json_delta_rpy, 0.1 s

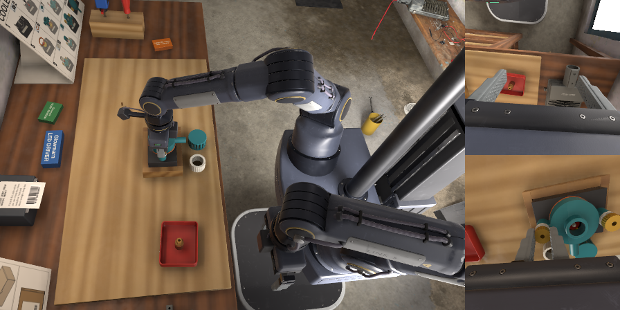R 514 -152 128, 0 1 -100, -10 -99 -1, 22. L 296 218 299, 0 0 -100, 0 100 0, 110. Base. Camera 490 411 1013, -17 -51 -84, -99 12 12

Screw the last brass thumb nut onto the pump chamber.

{"right": {"grip": 0.31}}
